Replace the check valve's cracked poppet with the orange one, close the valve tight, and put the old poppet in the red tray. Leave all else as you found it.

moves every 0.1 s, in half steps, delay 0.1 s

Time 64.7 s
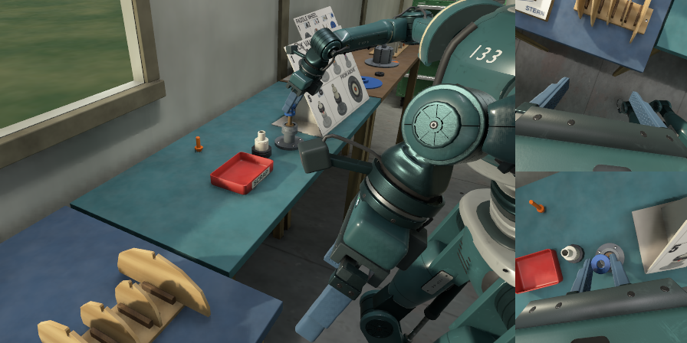C531 R523607511461589525553499585031e609556534 L519584322460592504537512592110e597514273

R492570426499480502500e469550490
R493572432500482500500
R494568442500484500500
R497558460498490499500
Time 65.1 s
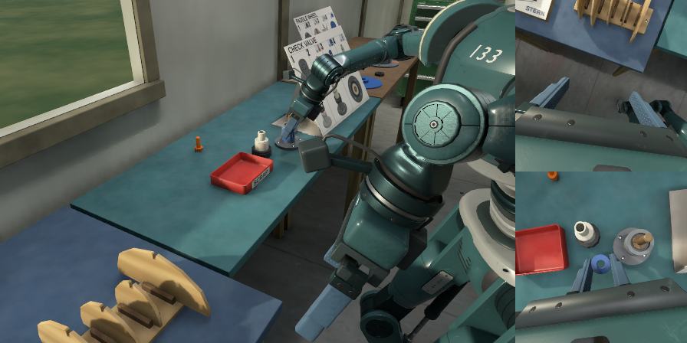C531 R521619498458589520542500591031e605564532 L519583322460592504537512592110e597514273

R498544477500494500500
R499532490
R500524496
R501514498
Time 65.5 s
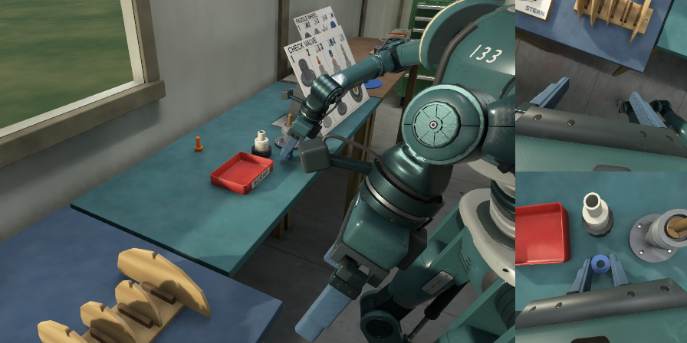C531 R521630492457589517537499593031e602572530 L519584322460592504537512592110e597514273

hold
R502502501498500499500
hold
hold
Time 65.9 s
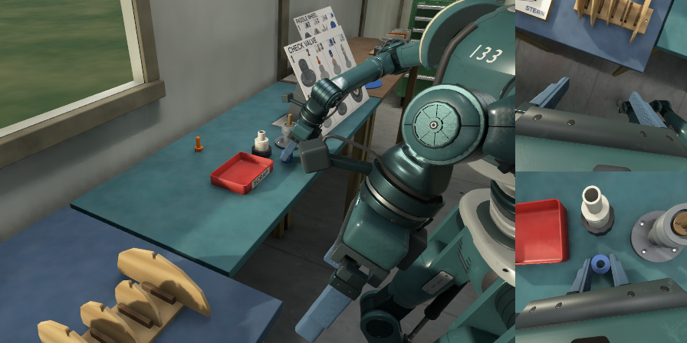C531 R521631492457589517537500593031e602572530 L519584322460592504537512592110e597514273

R500502500500500500516
hold
hold
hold
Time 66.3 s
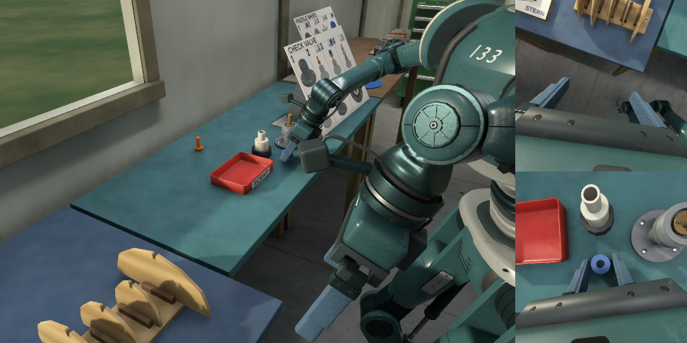C531 R521631492457589517537500593044e602572530 L519584322460592504537512592110e597514273

R500496500
R499486502
R498472503
R499448509502502501500
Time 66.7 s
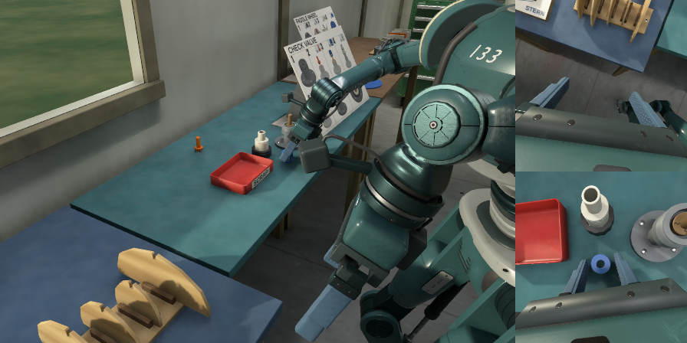C531 R521630492457589517537500593047e602571530 L519584322460592504537512592110e597514273

R501426517502504501500
R503414533502510501500
R505412548502514501500
R508422566501518503500
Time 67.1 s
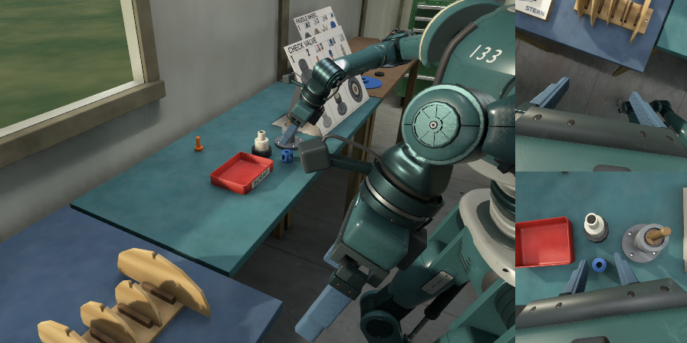C531 R521616496457588519540500592047e604565532 L519584322460592504537512592110e597514273

R511438580502520504500
R512460587502522504500
R510478582502522504500
R507498556502516504500
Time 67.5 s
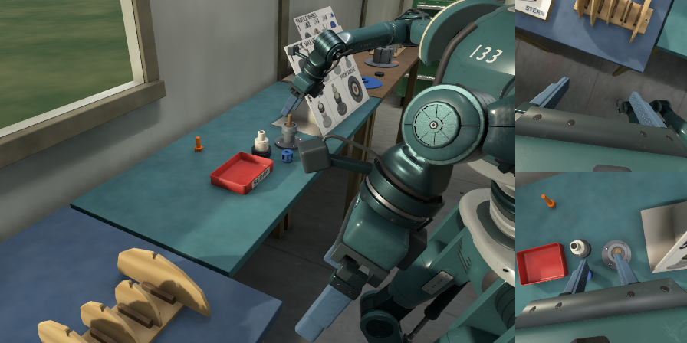C531 R524603511458587526552500585047e612552534 L519584322460592504537512592110e597514273

R505510529502508501500
R503514511
R501510503
hold
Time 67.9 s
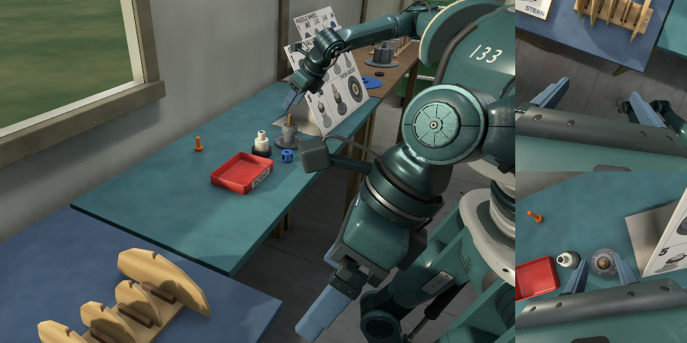C531 R525604519459586530559500581047e615548534 L519584322460592504537512592110e597514273

hold
R500500500
hold
R500502500
R500510500
R498522499
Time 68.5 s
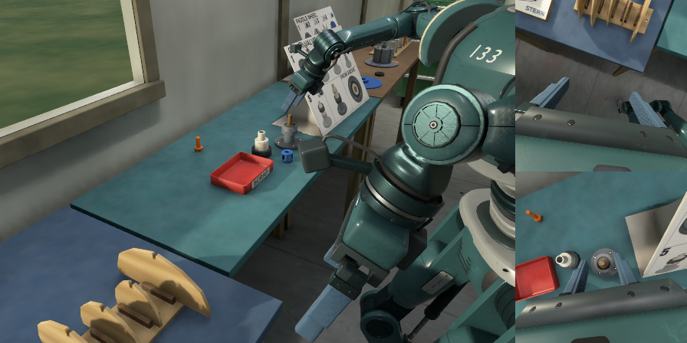C531 R525605519459586530559500581047e615548534 L519584322460592504537512592110e597514273

R498536499
R498544499
R500538500
R500524500
